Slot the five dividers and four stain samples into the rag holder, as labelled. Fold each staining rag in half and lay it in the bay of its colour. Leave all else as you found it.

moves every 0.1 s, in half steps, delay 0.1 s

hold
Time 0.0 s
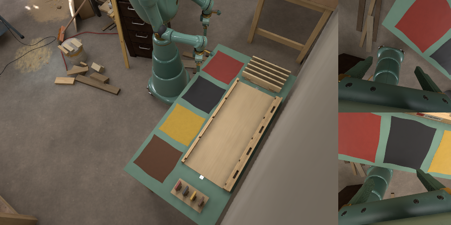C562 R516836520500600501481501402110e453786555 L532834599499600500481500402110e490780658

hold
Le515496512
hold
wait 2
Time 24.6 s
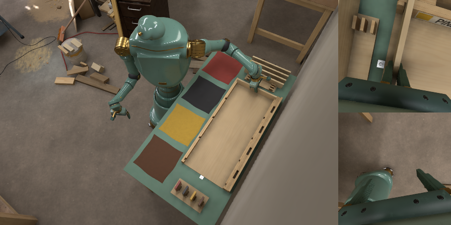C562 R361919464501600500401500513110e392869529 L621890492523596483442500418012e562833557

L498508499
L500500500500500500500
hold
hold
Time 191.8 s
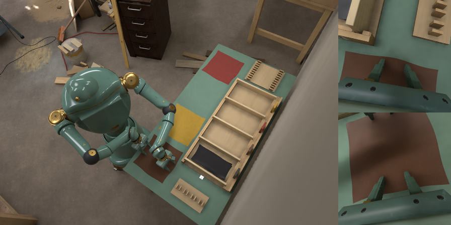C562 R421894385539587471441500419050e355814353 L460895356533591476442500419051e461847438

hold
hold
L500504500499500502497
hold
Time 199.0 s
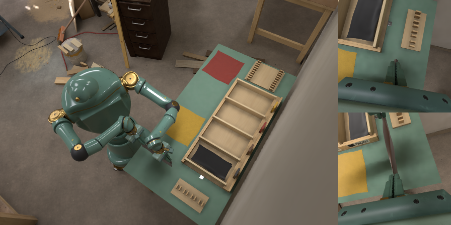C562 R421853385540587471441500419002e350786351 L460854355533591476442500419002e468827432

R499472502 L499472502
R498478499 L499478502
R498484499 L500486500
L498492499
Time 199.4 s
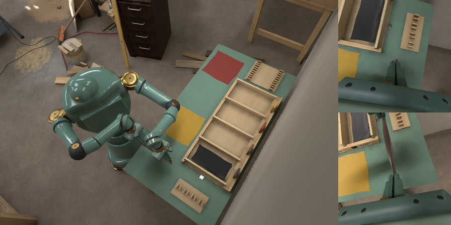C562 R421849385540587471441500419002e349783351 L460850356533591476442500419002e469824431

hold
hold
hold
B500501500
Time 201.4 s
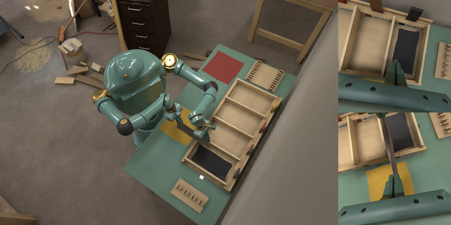C562 R486848418539587471441500420002e414783384 L526850388533591476441500419002e535823464

B504548499
B504543499
B503538500
B502531500
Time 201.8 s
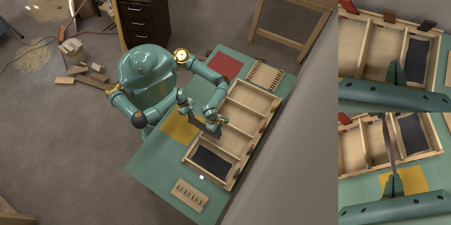C562 R504848426539587471440500420002e431783393 L543850396533591476441500419002e552823472

B501524499
B501515499
B501507500
hold
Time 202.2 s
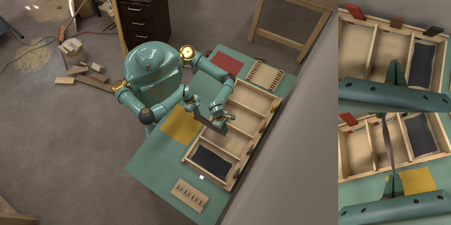C562 R510848429539587471440500420002e437783396 L549850399532591476441500420002e559823475

hold
hold
hold
hold
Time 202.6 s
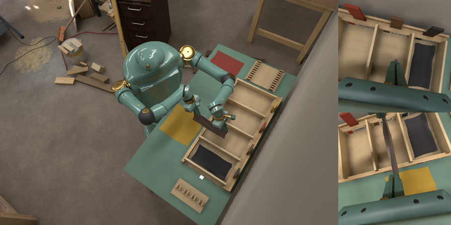C562 R510848429539587471440500420002e437783396 L549850399533591476441500420002e559823475

hold
R508498496 L507498498
R517498493503498499500 L517498495497500501500
R527498488503496497500 L529498491497502503500
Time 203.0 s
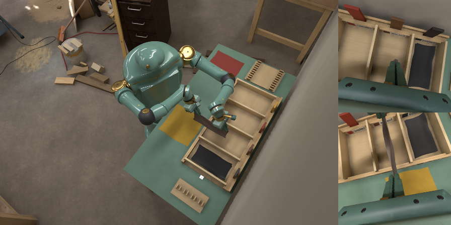C562 R512848428539587472441501420002e437784396 L551849398532591475441499420002e559824475

R535498485504496495500 L538498488495502502500
R544498483506496496500 L545496486492502504500
R550498484506496496500 L551496488492502504500
R551498486506494496500 L552498491494502504500
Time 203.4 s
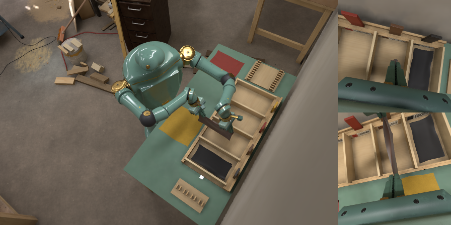C562 R521848424542588476443505418002e439789395 L560849395529591471439494421002e559826477

R550498490505494493500 L551498492492502504500
R547498493505494493500 L549498494492502504500
R546496495506494494500 L546496495492504504500
R546498497506494496500 L546496497492504504500
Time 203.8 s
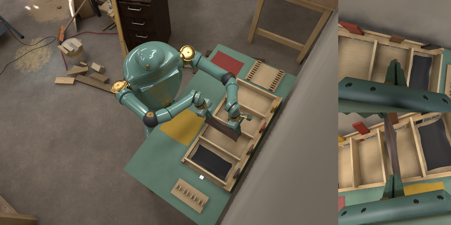C562 R531848422546587482447511416002e442794397 L571849394525591466438488422002e560826479

R545500499506494496500 L547498499495502502500
R548504502506496494500 L547504504495502502500
R547512504505496493500 L547510506
R539522509504496495500 L539522509
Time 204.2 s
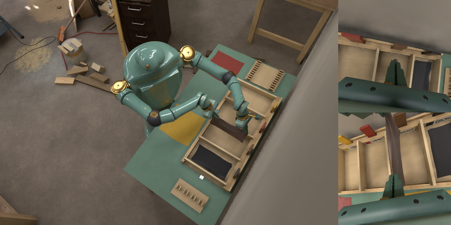C562 R542849422549586488450516415002e447799401 L581850394523590463437485424002e561827481

R529530514 L530532512
R518534515 L519536513
R508534513501500498500 L511534512
R503528510 L504528508
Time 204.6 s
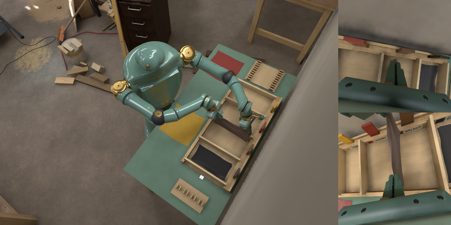C562 R546857425550586489451518415002e451805404 L586858396523590463437485424002e562830485

R502520505 L501520504
R501510503 L501510503
hold
R497500501
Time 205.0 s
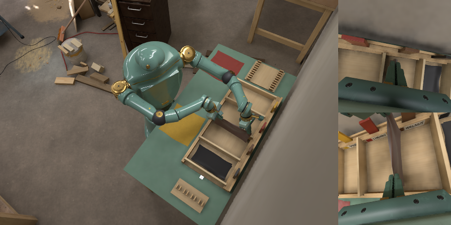C562 R547860425551586489451518415002e451807405 L587861397523590463437485424002e562832486

hold
hold
hold
hold
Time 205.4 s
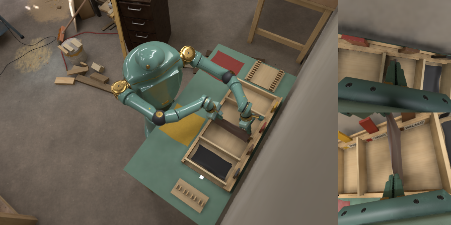C562 R546860425551586489451518415002e451807405 L587861397523590463437485424002e562832486

hold
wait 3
R500502500 L497504501
R498508499 L498510499
R496514499 L497516497
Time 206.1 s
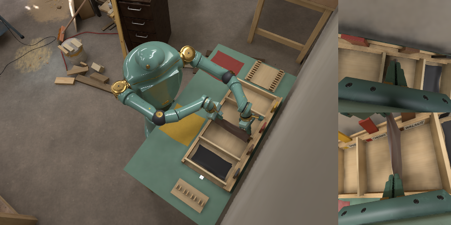C562 R546861425551586489451518415002e451807405 L586862397523590463437485424002e561832486

R496518494 L496518494
R491520489497500501500 L491518490
R486520485 L486516485
R483518481497502503500 L484516480
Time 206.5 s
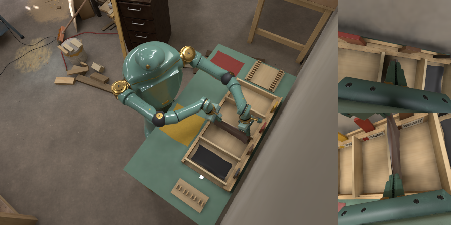C562 R545865423550586488451517414002e450809404 L585866395523590463437485424002e560834484

R482518479497504503500 L484516478
R484518480497502503500 L484518480
R486518480497502503500 L486518480
R486518480495502502500 L484518480500500500500
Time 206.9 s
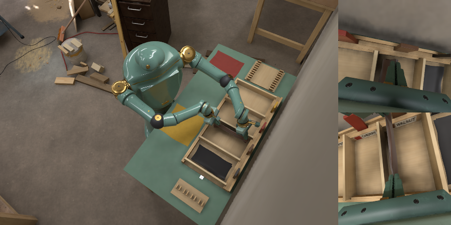C562 R542868419548586486450514415002e448811402 L582870391523590463437485424002e558835481

R484518480495502502500 L484516480
R483518481497502503500 L483516481
R485518482497504503500 L485516482501498498500
R485518482495504502500 L485518482
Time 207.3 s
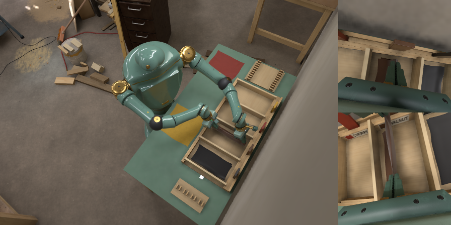C562 R538873414546587482447510416002e446812400 L578874386523590464438485423002e554836476

R486520480495502502500 L486520480
R485520482497502503500 L485520482
R485520482497504503500 L487518483
R487520483497504503500 L487520483500500500500
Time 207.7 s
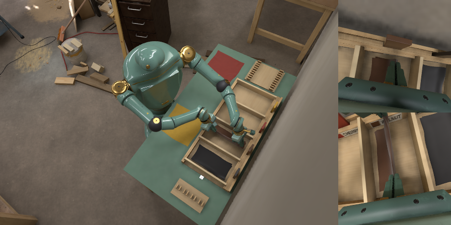C562 R535878410544587478445506417002e444814398 L575879381524590464438486423002e551837472

R487522483497502503500 L487522483
R486524485495502502500 L486522485
R486522485e497504497 L488522485501500498500
R488522485497502501500 L488522485
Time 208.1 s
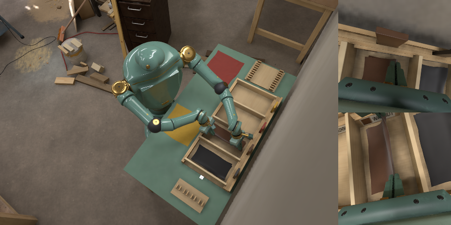C562 R533882407542587475444503417002e443816398 L573883378524590465438486423002e548838469

R488522485497502503500 L488522485
R489522488497502503500 L488522487
R491518490497502501500 L491518489500500500500
R492512493 L493512491
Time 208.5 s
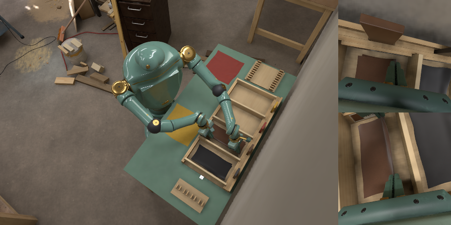C562 R531888403540587473442501418002e442818397 L571889375525590465438487423002e544838465

R496508494 L496506494
R497504497497500501500 L496504499
hold
hold
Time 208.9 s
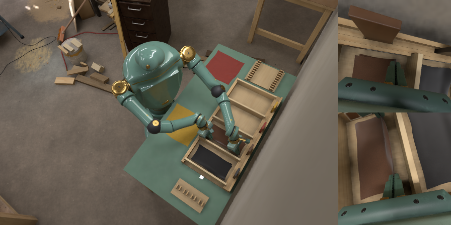C562 R530889402540587472442500418002e442819397 L570890374525590465438487423002e543838464

hold
hold
L500498500
R499498502500500500510 L500498500500500500510
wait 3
